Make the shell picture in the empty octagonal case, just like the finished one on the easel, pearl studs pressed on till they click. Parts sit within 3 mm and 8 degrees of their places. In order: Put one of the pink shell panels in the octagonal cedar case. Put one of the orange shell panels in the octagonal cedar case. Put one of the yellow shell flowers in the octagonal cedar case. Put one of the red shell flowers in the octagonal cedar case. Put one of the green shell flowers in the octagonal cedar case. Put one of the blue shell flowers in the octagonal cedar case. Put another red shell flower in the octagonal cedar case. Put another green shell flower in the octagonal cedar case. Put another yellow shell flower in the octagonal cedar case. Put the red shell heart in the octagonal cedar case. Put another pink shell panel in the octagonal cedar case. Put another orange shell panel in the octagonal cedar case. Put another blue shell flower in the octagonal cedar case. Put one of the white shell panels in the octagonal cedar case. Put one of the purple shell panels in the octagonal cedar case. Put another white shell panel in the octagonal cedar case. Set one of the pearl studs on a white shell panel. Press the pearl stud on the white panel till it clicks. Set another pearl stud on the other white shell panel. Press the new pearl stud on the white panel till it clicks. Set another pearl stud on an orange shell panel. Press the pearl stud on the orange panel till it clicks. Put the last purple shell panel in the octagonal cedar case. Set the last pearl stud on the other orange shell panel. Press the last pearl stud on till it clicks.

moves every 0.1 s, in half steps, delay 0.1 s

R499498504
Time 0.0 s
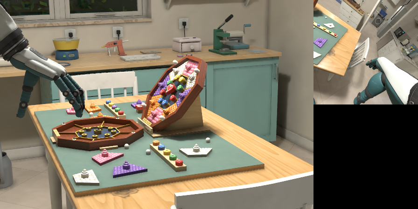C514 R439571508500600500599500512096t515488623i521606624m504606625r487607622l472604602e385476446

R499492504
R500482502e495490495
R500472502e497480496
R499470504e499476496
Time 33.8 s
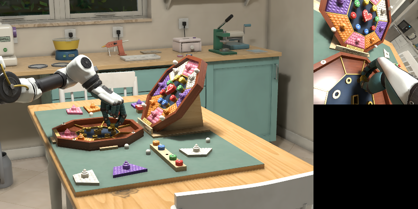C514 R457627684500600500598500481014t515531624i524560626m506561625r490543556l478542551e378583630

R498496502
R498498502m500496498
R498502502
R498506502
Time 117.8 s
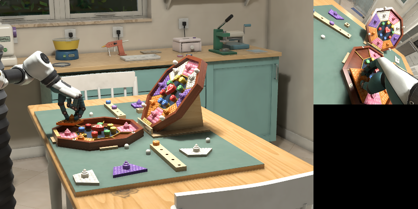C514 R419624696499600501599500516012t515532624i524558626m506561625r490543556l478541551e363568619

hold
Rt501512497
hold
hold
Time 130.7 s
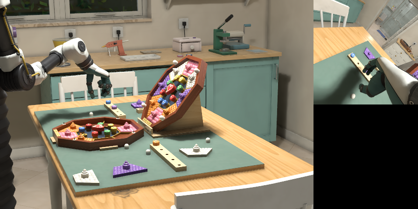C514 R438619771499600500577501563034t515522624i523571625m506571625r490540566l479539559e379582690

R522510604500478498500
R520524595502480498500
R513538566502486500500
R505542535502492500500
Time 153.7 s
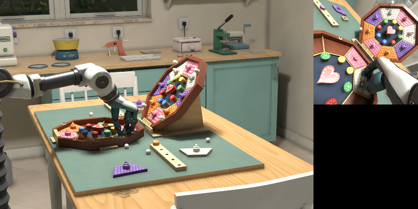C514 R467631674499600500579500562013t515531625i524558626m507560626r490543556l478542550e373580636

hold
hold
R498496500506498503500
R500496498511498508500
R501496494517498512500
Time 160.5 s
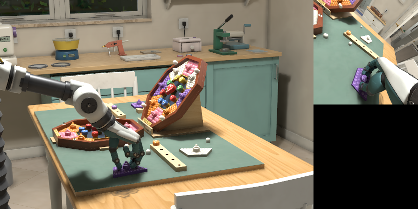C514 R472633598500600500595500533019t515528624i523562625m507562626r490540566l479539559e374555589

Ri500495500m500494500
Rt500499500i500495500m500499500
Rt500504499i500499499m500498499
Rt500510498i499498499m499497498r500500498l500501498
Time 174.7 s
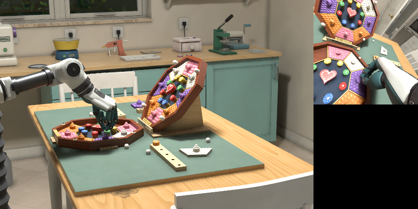C514 R452622659497599515600504498000t515542624i524552626m507554625r490541565l479539559e355582621

Rt501507497i499495498m500497498r500500499l500500499
R500494502t501508497r500500498l500500498
R500488502t501499499i500503500m500503500r500500499l500500499
R499484504498500500500t500487501i500513501m500512501r500500501
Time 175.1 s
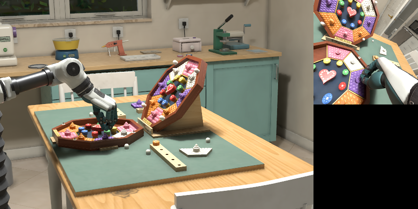C514 R452622659497599515600504498000t515544624i524551625m507553625r490541565l479539558e355582621

R497486504490500499500t500481501i499515500m500517501l500500501
R497490506482500496500t500483501i500516500
R499490506478500495500t500490500
R498492498480502495500i500505500
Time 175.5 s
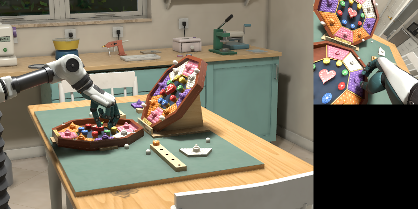C514 R452620659499600507600501498027t515526625i524567625m507569626r490541566l478539559e354583627

R496494473488508498500
R492494453496512499500
R490494442498514500500
R491496450500514500500
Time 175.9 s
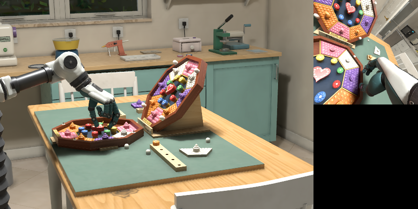C514 R451619652500600500600500492031t515524625i524570626m507570626r490541566l478539559e353582621

R494498473
hold
hold
hold
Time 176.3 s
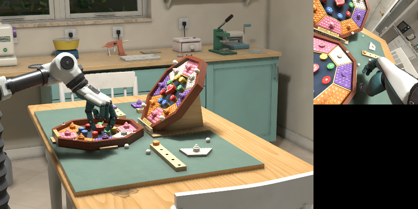C514 R450619647500600500599500487031t515524625i524570626m507570626r490541566l478539559e353581617

hold
R500498500
R502500498
hold
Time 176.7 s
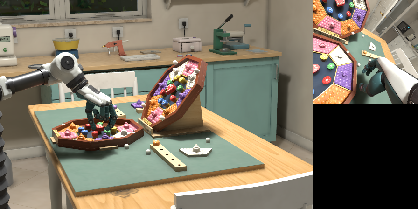C514 R450619647500600500599500487031t515524625i524570626m507570626r490541566l478539559e353580617

hold
hold
hold
B498497504
B496494511
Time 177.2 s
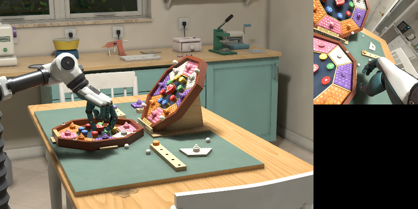C514 R451619647500600500599500487031t515524625i524570626m507570626r490541566l478539559e353580616

B493490518
B490486525
B488482531
B486478536
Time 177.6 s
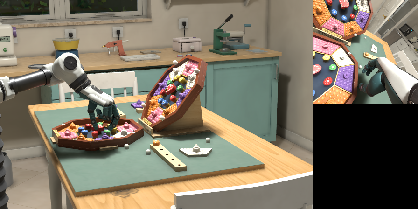C514 R452619649500600500600500495031t515524625i524570626m507570626r490541566l478539559e358580612

B484475542
B483473547
B481470551
B480467554
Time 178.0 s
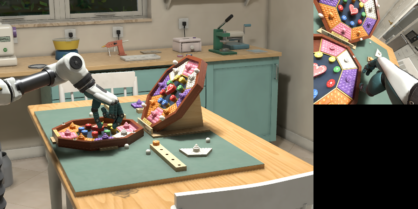C514 R455619654500600500600500509031t515524625i524570626m507570626r490541566l478539559e367580604

B479465558
B478464560
B477464562
B476463564
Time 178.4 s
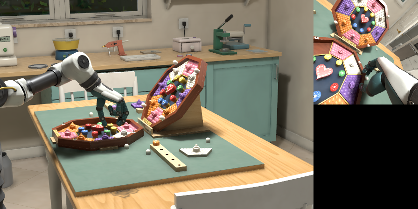C514 R458619661500600500596500527031t515524625i524570626m507570626r490541566l478539559e380580595

B477462564
B477462563
B478464561
B478465559
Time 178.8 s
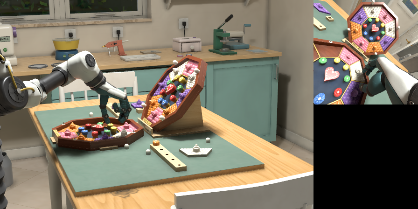C514 R460619669500600500589500545031t515524625i524570626m507570626r490541566l478539559e396580590

B479466556
B480469553
B482472549
B483474545
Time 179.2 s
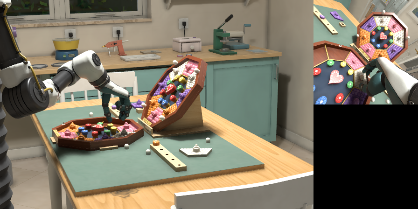C514 R460619675500600500582500558031t515524625i524570626m507570626r490541566l478539559e407580587

B485476540
B487480534
B490484527
B492488521
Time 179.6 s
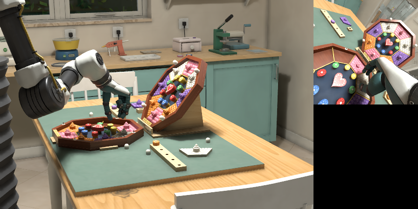C514 R460619679500600500575500567031t515524625i524570626m507570626r490541566l478539559e417581587

B494491515
B497495508
hold
hold
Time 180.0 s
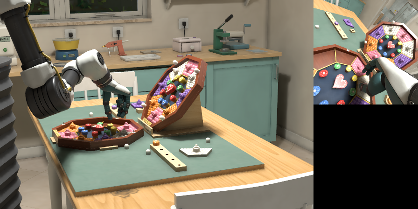C514 R460619681500600500572500569031t515524625i524570626m507570626r490541566l478539559e422581587

hold
hold
hold
R520496485500508500500t500498500i500502500m500502500
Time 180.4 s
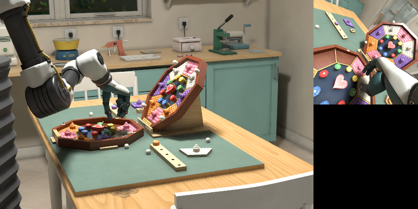C514 R459619681500600500572500569031t515524625i524570626m507570626r490541566l478539559e422580587

R543496467500518500500
R567496448500530500500
R583498436500536500500
R592496432500540500500
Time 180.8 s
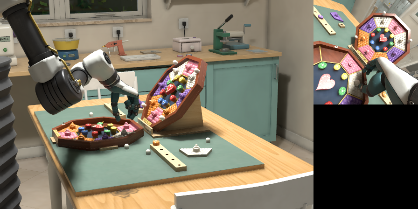C514 R472619672500600500583500555034t515522625i524572626m507572626r490541566l478539559e435573579

R594496430500540498500
R594496430498540498500
R592496432498540500500
R594496432500540500500
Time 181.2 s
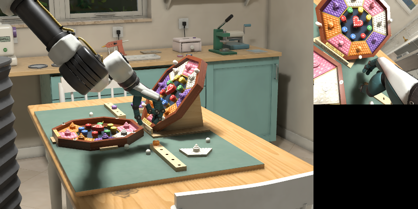C514 R489619659500600500594500533034t515522625i524572626m507572626r490541566l478539559e448560572

R594496432500542500500
R592496432500540500500
R592498432500540500500
R592508434500540498500
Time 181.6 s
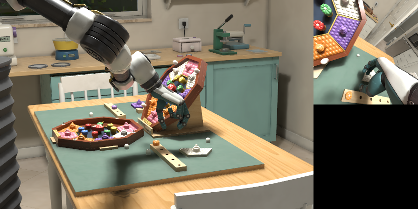C514 R511619643499600500600501501034t515522625i524572626m507572626r490541566l478539559e464537571

R585518439498538498500
R561532454498526500500
R532538474500514500500
R508530489
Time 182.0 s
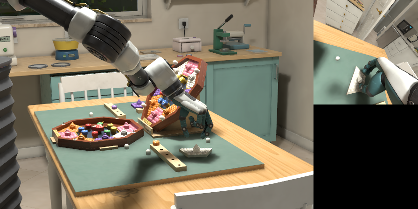C514 R525624633500600500598501482034t515522625i524572626m507572626r490541566l478539559e463541572

hold
hold
R498496502
hold
R498506502498502500500t500506500i500494500m500494500
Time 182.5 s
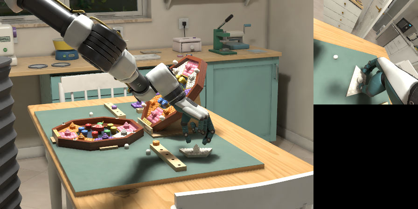C514 R525627633500600501598500481034t515522625i524572626m507572626r490541566l478539559e460547573

R496522501
R496530501i500494500m500494500
R496524501t500505500i500494500m500494500
R496514501t500504500i500494500m500494500
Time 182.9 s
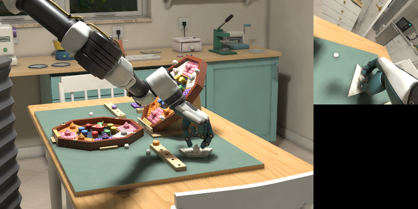C514 R525631633500600500598500480023t515528625i524566626m507566626r490541566l478539559e457552575

Rt500504500i500494500m500494500
Rt500505500i500494500
Rt500502499i500498499m500498499
Rt500507498i499497499m499496498r500500499l501500499
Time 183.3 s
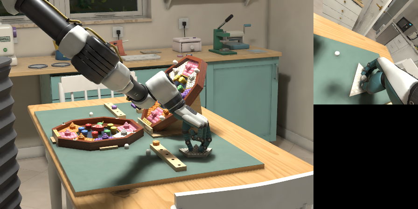C514 R525633633500600500598500480015t515530625i524560626m507561626r490541566l478539559e455554576

Rt501512496i498495498m499494497r500500497l501500497
Rt501514496i498494498m499494497
Rt501514496i499493498m500493497r500500497
R500478500r500500497l501500498
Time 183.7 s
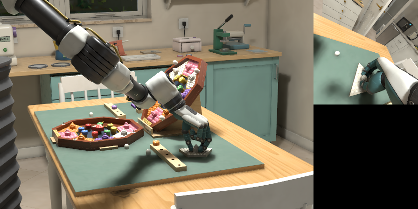C514 R525633633500600500598500480013t515532624i523560626m506560625r490541563l479539557e455555576

R500446500l501501498
R489428509500504500500r500500497l500501498
R467430522500510500500r500500497l500500498
R443450537500518500500l500500498
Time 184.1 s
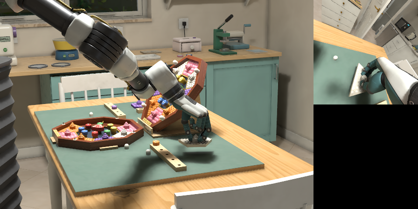C514 R524624633500600500598500479013t515532624i524559626m506560625r490540560l479540554e461545573

R422470552500526500500r500501497l500501498
R410486567500528502500
R410494573498526502500
R411498577498526500500r499501499l500501499
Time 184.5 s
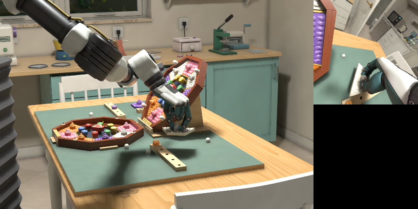C514 R506618646500600500592500460013t515532624i524559626m506560625r490541557l479541552e452559581

R413498577500524500500
R415498577500522500500
R417498578500520500500r500501499
R417498580500518500500
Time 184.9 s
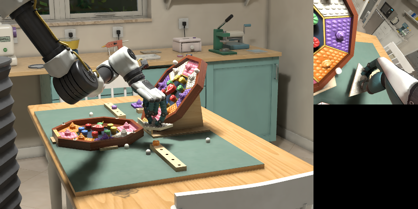C514 R489618662500600500584500446013t515532624i524559626m506560625r490542557l478542551e434575602

R418498582500516500500
R422498582500516500500
R424498583500512500500
R426498585500510500500
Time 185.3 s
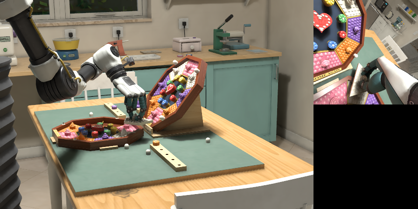C514 R473618679500600500578500437013t515532624i524559626m506560625r490543556l478542551e419578623

R430498587500506500500
R433498590
R437498594502496500500
R446506588502492500500
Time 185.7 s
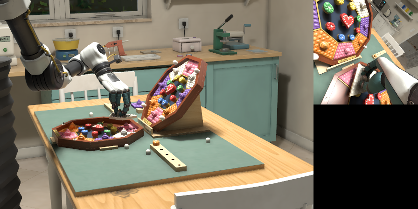C514 R460619698500600499576500436013t515532624i524559626m506560625r490543556l478542551e408572641

R462518574500488500500
R477526549500488500500
R489522523
R496514503
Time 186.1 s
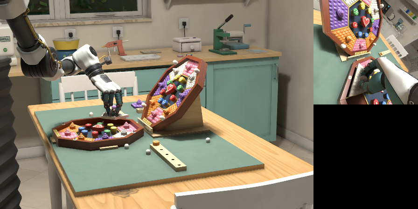C514 R454623709500600499581500441013t515532624i524559626m506560625r490543556l478542551e404567650

hold
hold
R498496498
hold
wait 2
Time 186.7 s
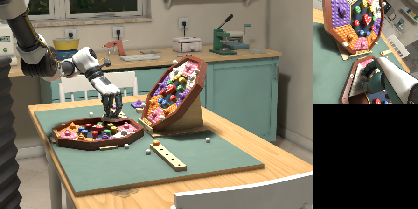C514 R454625709500600499581500441013t515532624i524559626m506560625r490543556l478542551e404566650

hold
R499494496
Ri498493497m500494498
hold
hold
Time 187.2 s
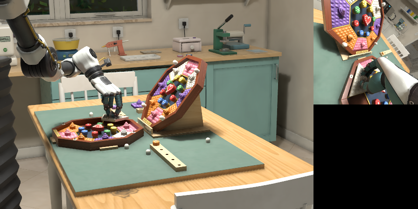C514 R454624709500600499581500441013t515532624i524559625m507560625r490543556l478542551e404567650

hold
R498500498
R498504498
R498508498500502498500
